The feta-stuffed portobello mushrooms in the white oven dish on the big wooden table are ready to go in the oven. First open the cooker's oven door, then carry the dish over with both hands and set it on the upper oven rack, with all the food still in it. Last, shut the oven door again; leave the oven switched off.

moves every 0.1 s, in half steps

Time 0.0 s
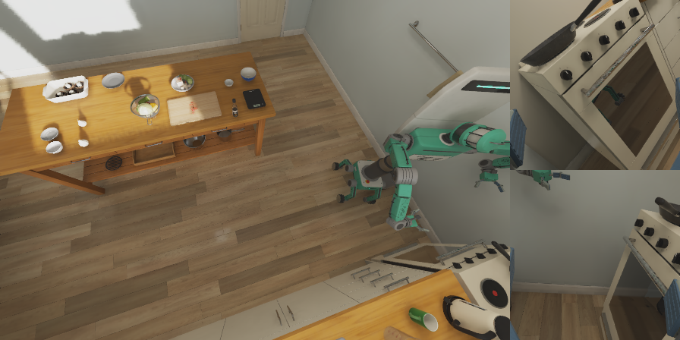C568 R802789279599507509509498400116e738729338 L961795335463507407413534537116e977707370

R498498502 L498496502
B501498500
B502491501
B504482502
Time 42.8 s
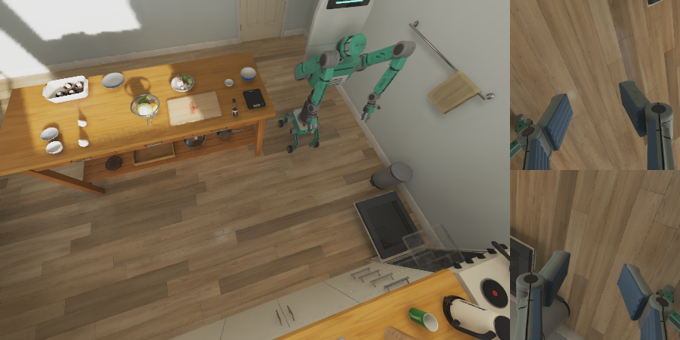C568 R642815477514589457472545585046e634686529 L773815509507589455514455412046e773686561

B460499501
B456499502
B451499502
B447499502
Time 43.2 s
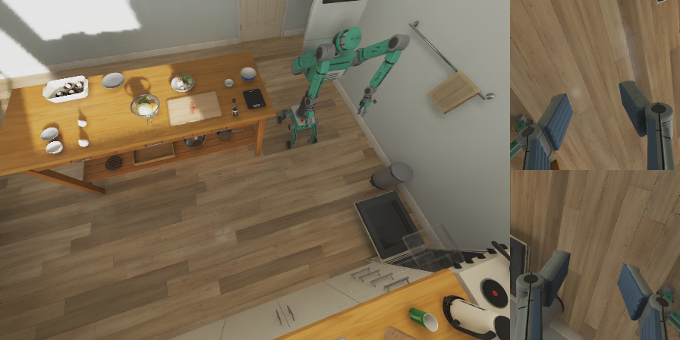C568 R638815495514589457472545585046e630686546 L769815527507589456515455412046e768686580

B444499501
B441498502
B437498502
B434498502
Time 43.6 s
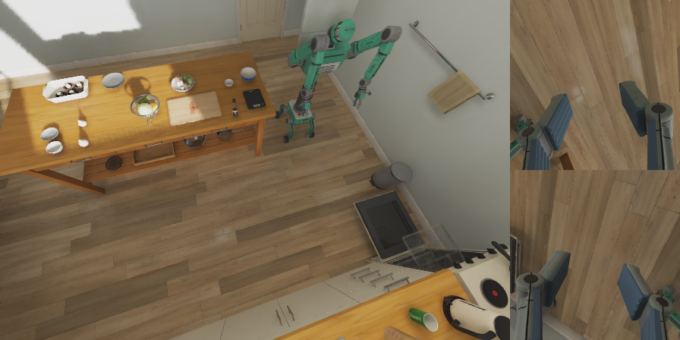C568 R632815519514589457472545585046e624686570 L763815551507589456515455412046e762686604

B432498502
B430498503
B428498503
B426498502
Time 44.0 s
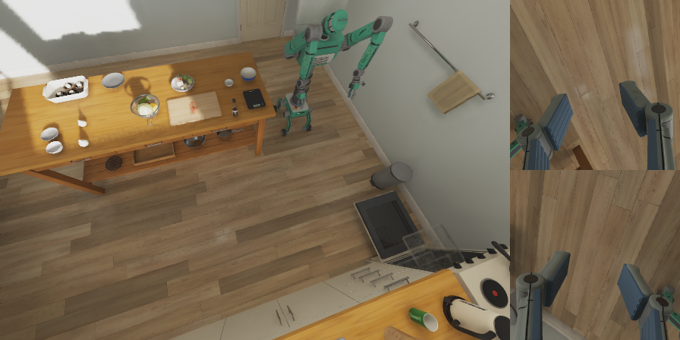C568 R625815547514589457471545584046e616686598 L755815581508589456516455412046e754686633

B424498502
B424498502
B423498503
B423498503
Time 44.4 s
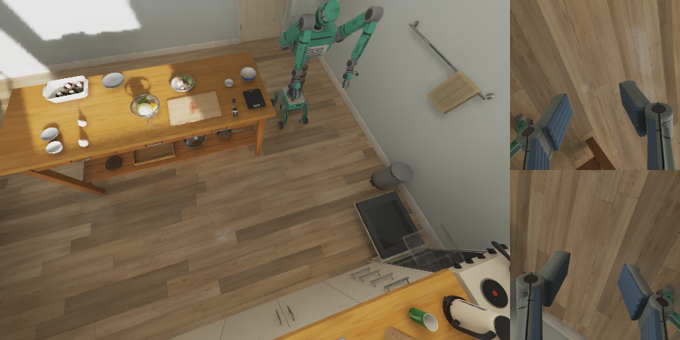C568 R617814578515589457470545584046e608686629 L747815612508589456516455412046e746686665

B423498503
B424498502
B424498502
B425498502
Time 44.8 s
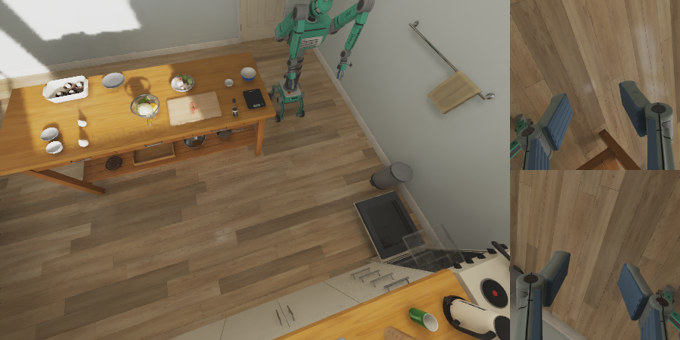C568 R608814609515589457470545584046e599686660 L739815644508589456517455412046e737686697

B427498503
B429498503
B431498502
B433498502
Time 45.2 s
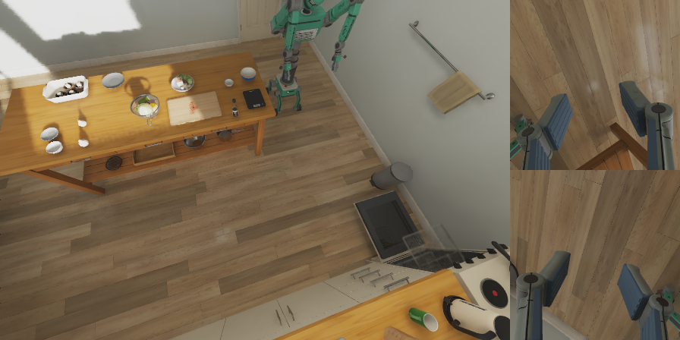C568 R600814638515589458469545584046e591686688 L730815674509589456518455413046e728686727

B435498502
B438498502
B442498502
B446499502
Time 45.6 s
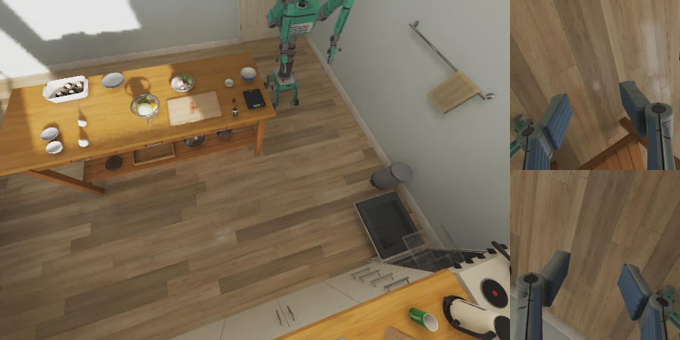C568 R593814663516589458469545584046e583686714 L723815700509589456518455413046e720686752

B450499502
B454499502
B457499501
B462499501
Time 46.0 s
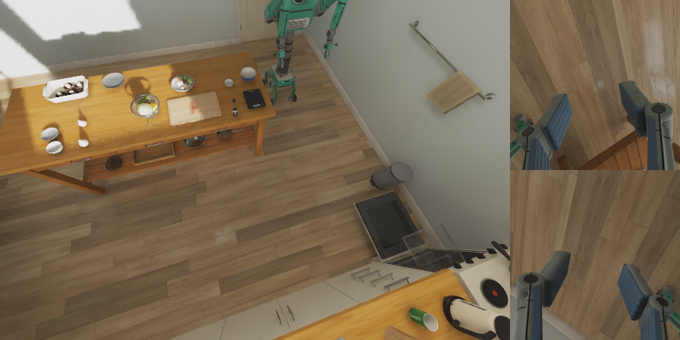C568 R588814682516589458468545583046e578686732 L717815720509589456519455413046e715686772

B466499501
B471499501
B476499501
B481500501
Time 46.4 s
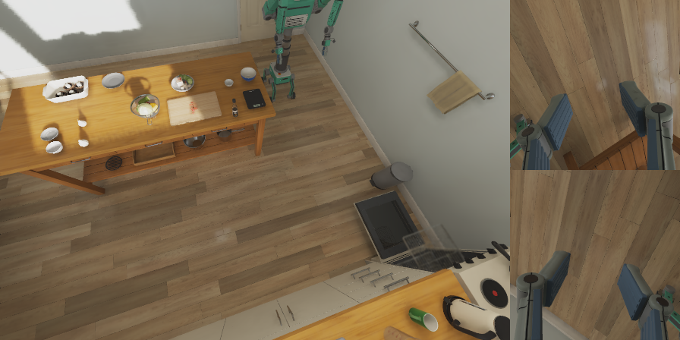C568 R584814694516589458468545583046e574686744 L714815732509589456519455413046e711686784

B486500500
B491500500
hold
B494498500
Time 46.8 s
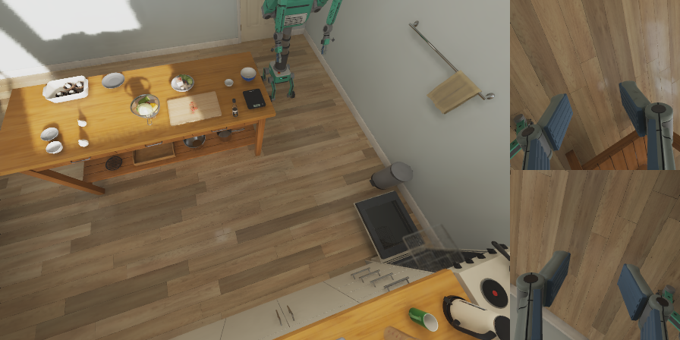C568 R583814698516589458468545583046e573686748 L713815736509589456519455413046e710686789

B486494500
B474490500
B463485500
B453482500
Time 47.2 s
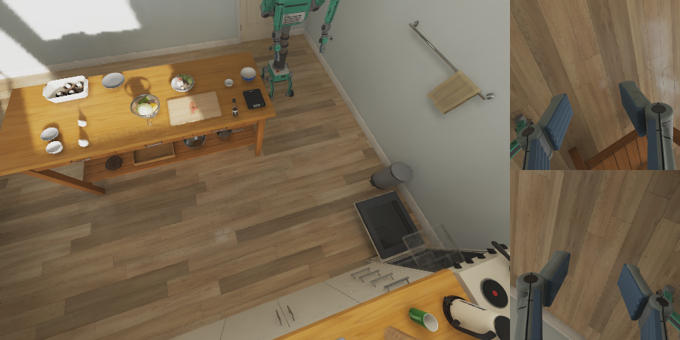C568 R577814706516589458468545583046e566686757 L707815744509589456519455413046e703686797

B446479500
B441478500
B438477500
B437477500
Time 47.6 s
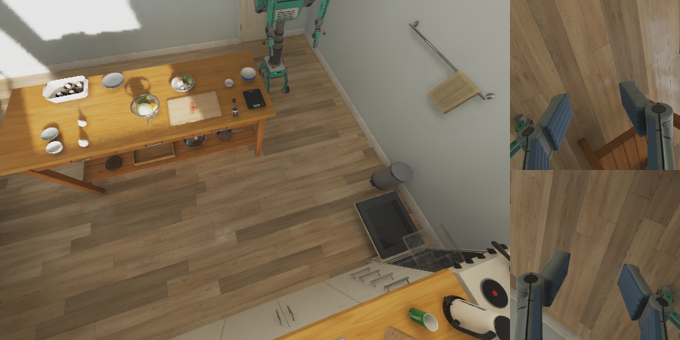C568 R561815727516589458468545583046e550686777 L690815765509589456519455413046e687686817

B440477500
B444479500
B451481500
B459484500
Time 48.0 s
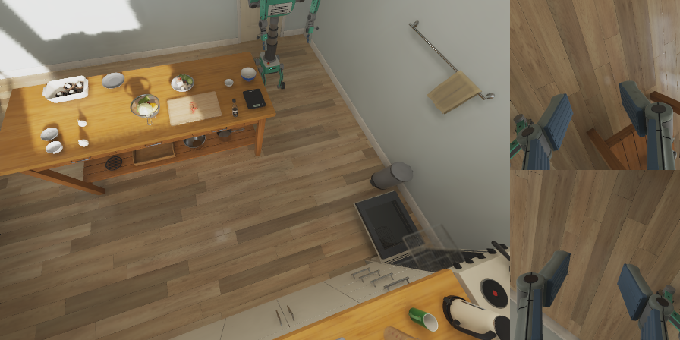C568 R545814747516589458468545583046e535686798 L674814785509589456519455413046e672686838

B470488500
B481493500
B492497500
B496494500
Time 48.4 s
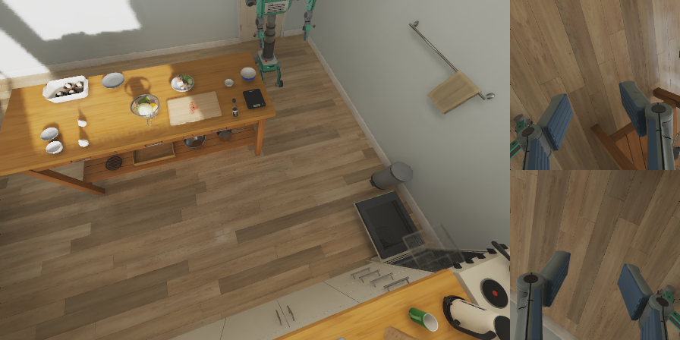C568 R538815755516589458468545583046e529686806 L668814793510589456519455413046e666686846

B494485500
B489472500
B485460500
B481451500
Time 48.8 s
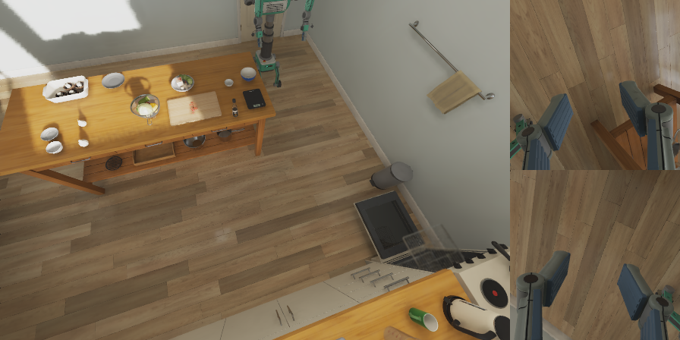C568 R530814756515589458467545583046e517686806 L660815795508589456519455413046e654686847

B477445501
B475441501
B474440500
B475441500
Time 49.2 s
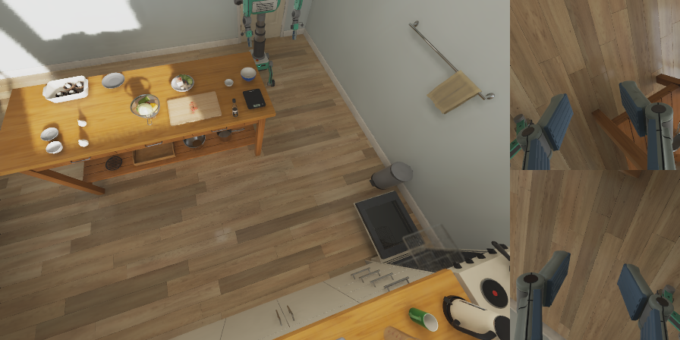C568 R501815758516589458468545583046e490686808 L631814797510589456519455413046e627686849

B476443500
B477446500
B480452500
B484461500
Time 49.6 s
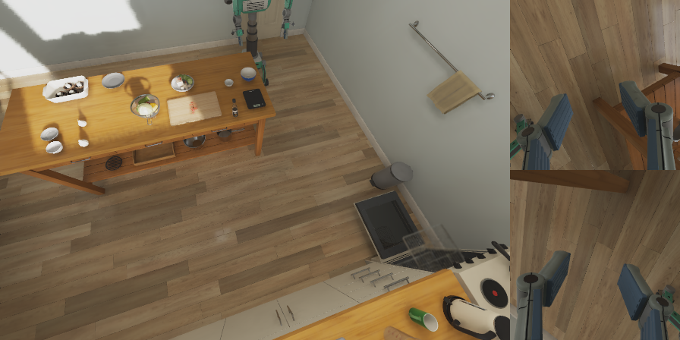C568 R477815761516589458468545583046e467686812 L606814800510589456519455413046e604686852

B488471500
B492482500
B497492500
B500496500
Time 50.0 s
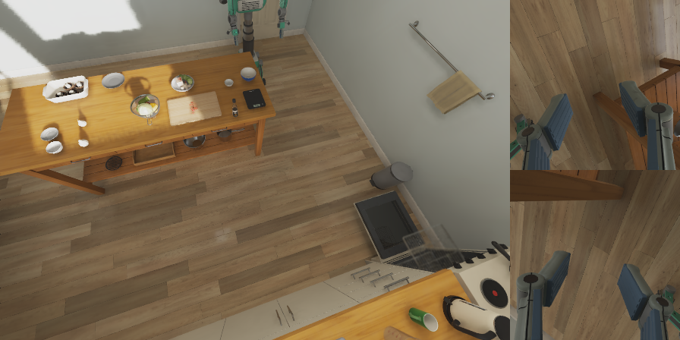C568 R467815762517589458468545583046e458686813 L596814801510589456519455413046e595686853

B500493500
B500487500
B500481500
B500475500
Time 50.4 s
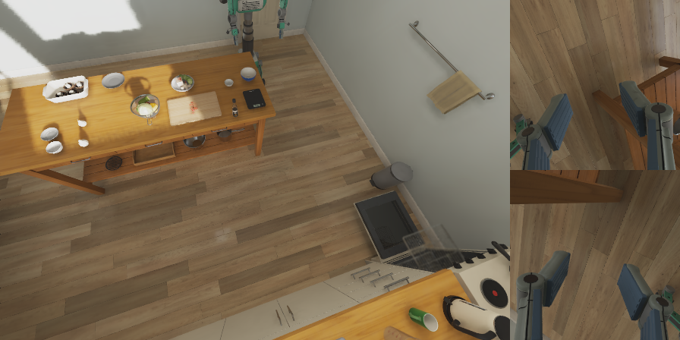C568 R465814761515589458468545583046e453686812 L594815800509589456519455413046e590686852

B500470500
B500466500
B500462500
B500458500
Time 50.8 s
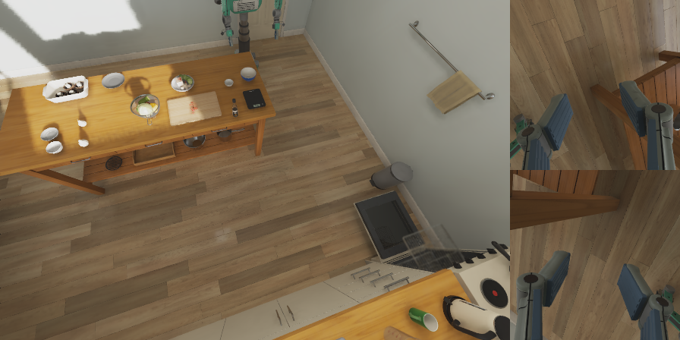C568 R450815757516589458468545583047e439686807 L579815795509589456519455413046e575686847

B501454500
B501450499
B500446499
B500442499
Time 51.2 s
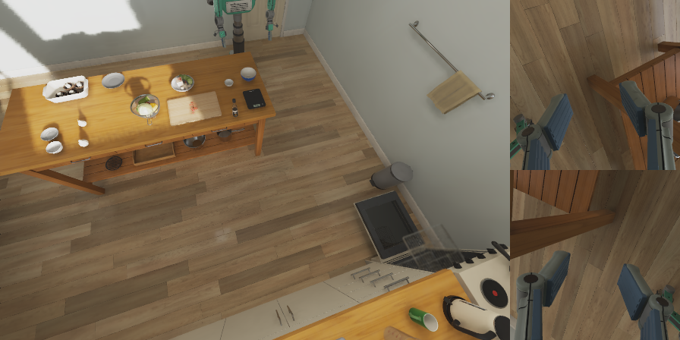C568 R430814750516589458468545583046e419686801 L560815789509589456519455413046e555686841

B500438500
B500435500
B500433500
B500430499
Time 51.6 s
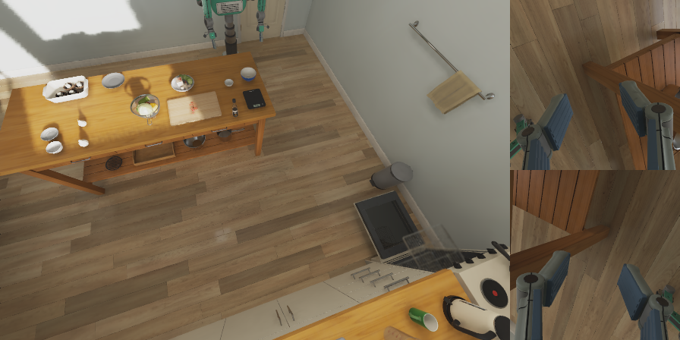C568 R404814743516589458468545583046e393686793 L533815781509589456519455413046e529686833

B500428499
B500426499
B501425499
B501424499
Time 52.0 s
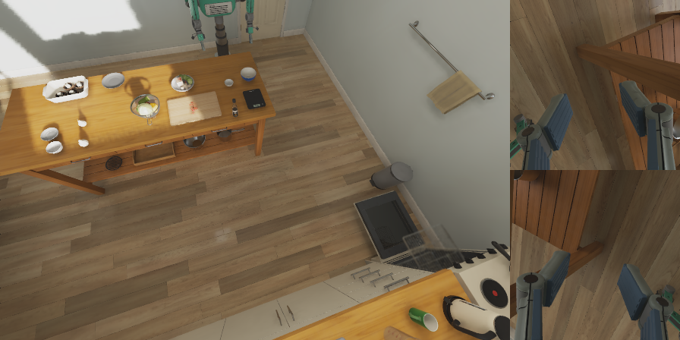C568 R373814734516589458468545583046e363686785 L503815772509589456519455413046e500686824

B500424500
B500423500
B500423499
B500424499
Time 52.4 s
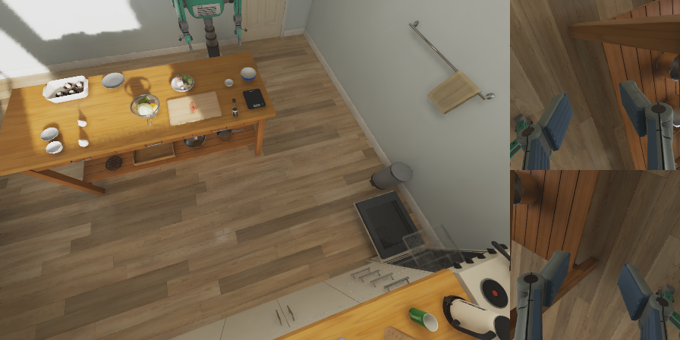C568 R342814725516589458468545583046e332686775 L472815763509589456518455413046e469686815

B500425499
B501426500
B501427500
B500429499
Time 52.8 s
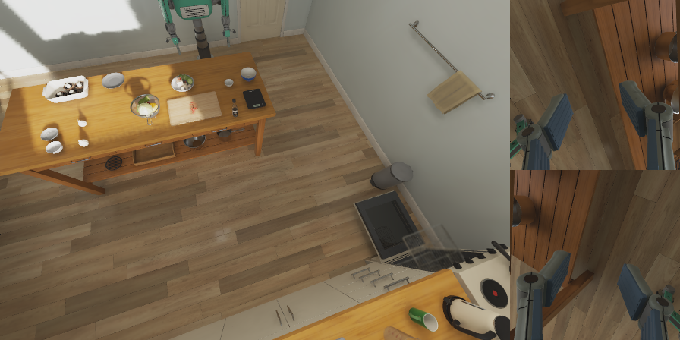C568 R312814716516589458468545584046e302686767 L441815753509589456518455413046e439686806

B500431499
B500434499
B500436500
B500440500
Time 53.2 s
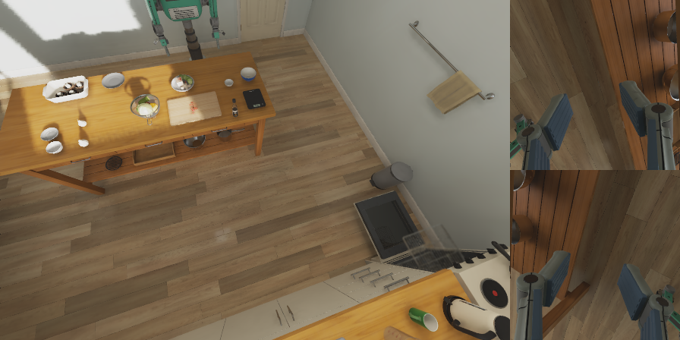C568 R284815708516589458469545584046e274686759 L414815745509589456518455413046e411686798

B500443499
B500447499
B500451500
B500456500
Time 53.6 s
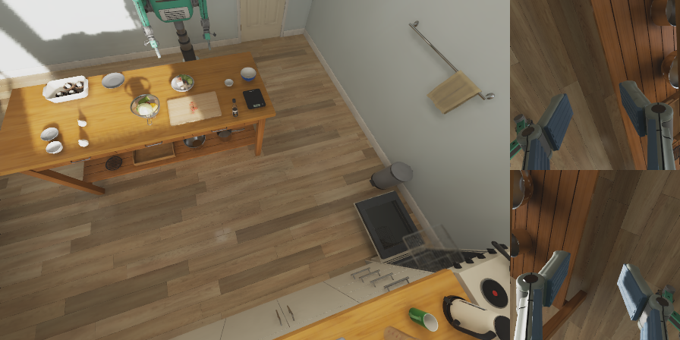C568 R261815701516589458469545584046e252686753 L391814739509589456518455413046e389686791

B500460499
B500464499
B501468500
B501474500
